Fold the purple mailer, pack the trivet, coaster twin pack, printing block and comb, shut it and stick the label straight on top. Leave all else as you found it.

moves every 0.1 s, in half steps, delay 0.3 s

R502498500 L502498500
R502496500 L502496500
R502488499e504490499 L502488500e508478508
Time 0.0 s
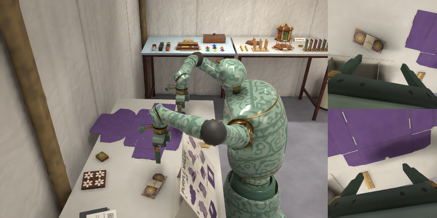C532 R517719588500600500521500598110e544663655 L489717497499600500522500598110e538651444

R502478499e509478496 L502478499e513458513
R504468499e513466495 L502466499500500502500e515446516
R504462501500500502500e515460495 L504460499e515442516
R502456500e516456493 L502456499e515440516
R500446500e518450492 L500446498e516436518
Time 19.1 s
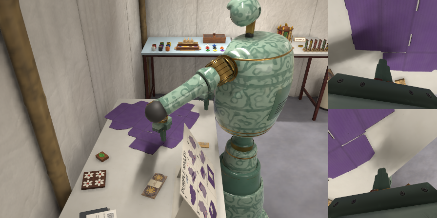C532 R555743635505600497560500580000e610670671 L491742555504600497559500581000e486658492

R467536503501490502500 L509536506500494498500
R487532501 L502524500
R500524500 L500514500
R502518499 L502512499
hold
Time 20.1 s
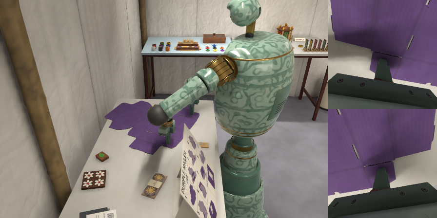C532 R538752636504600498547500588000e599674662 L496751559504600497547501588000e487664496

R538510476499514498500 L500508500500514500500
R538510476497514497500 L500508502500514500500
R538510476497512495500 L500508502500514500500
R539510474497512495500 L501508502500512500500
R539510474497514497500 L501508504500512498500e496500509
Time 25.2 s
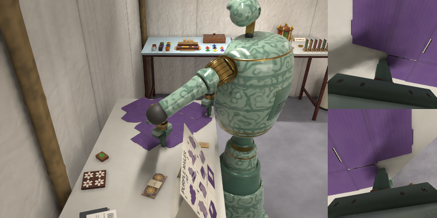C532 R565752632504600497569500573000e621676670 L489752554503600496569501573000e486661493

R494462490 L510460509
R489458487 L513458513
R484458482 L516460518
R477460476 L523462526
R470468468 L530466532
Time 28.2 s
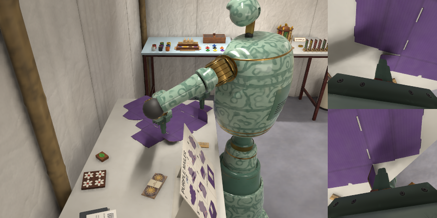C532 R552738636503600497569500573000e611668672 L485737566503600497569500573000e482657500

R436506580511500513500 L416508561513500513500
R437508578513500513500 L420506563511500513500
R434506579513500513500 L417506565511500513500
R435508577513500513500 L418508563513500515500
R438506572511500513500 L425508559513500515500
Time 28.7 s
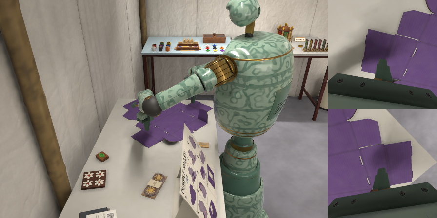C532 R537740658494600505569500573000e608667672 L461739579494600505569500573000e481660510

R461504544508500508500 L452504538
R486500515 L484500515
hold
R500498498
hold
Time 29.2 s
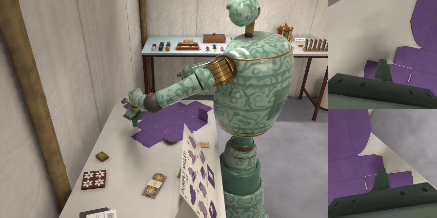C532 R525742672487598513569500573000e602667669 L446741590486598513568500573000e482663521

hold
R507516506 L506518512500502500500
R515534514500502502500 L509534525
R520544521500504500500 L511542531500504500500
R518540521500506500500 L510538529
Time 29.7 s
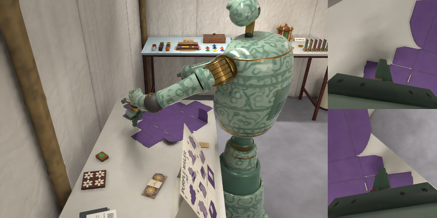C532 R526744673486598513569500573000e602668669 L447743592486598513569500572000e483664522

R510528511 L506528518501502502500
R505516503 L501516504
R502510499 L500510500500502500500
R500510498 L500510498
L500506500500500500500
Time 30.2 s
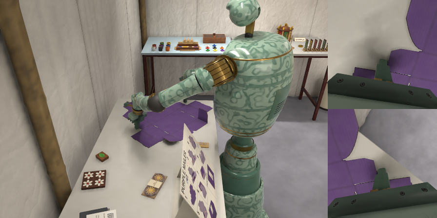C532 R529751676487598513571500571000e603671667 L448751597486598513570500571000e486668530

hold
hold
R492504492 L508504508
R487504487 L515504514
R485504486 L515504514
R490502491 L508502508
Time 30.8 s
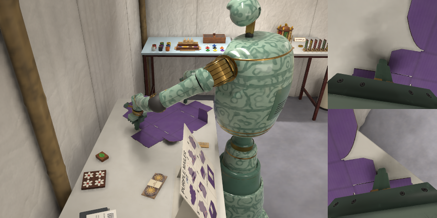C532 R529752676487598513571500571000e603671666 L448751597486598513571501571000e486669531

R492490492 L505490505
R493478494 L507478506
R493466494 L506466508e486480491
R492460490 L512460511
R487458485 L515458514
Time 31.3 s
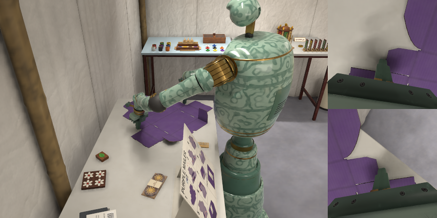C532 R527750675487598514571499571000e602671666 L450750598486598512570501571000e486668530

R482456481 L521458517
R475460474 L527462525
R470466468 L532468530
R462474460 L540476538
R457486455 L545488543
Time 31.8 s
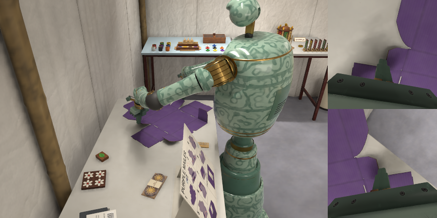C532 R525741672487598514571499571000e601668668 L452740601485598513570501571000e483663529

R453496454 L545498545
R455494457 L545496543
R459500458 L546502541
R460510458e457496463 L542510541
R462522460 L538524538
